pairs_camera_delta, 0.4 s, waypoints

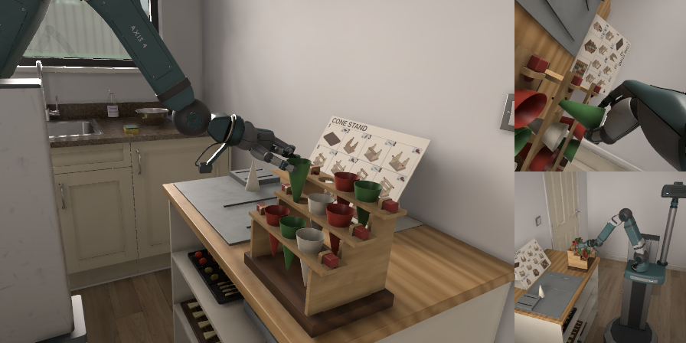R 81 -16 781, 83 52 -20, 38 -27 88, 28, tips 16 17 125, 15 77 125, 7 43 71. Base. Camera 473, 4 -95 -31

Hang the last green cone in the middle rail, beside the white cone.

position x=+10 y=+43 z=+9 rotation rx=+0.0 ry=+0.0 rz=-0.2 grip=-3 thumb thumb_x=+0 thumb_y=+2 thumb_z=+0 index index_x=+0 index_y=-1 index_z=+0 middle middle_x=+0 middle_y=+0 middle_z=+0 | base forward=+0 left=+0 turn_left=+0.0
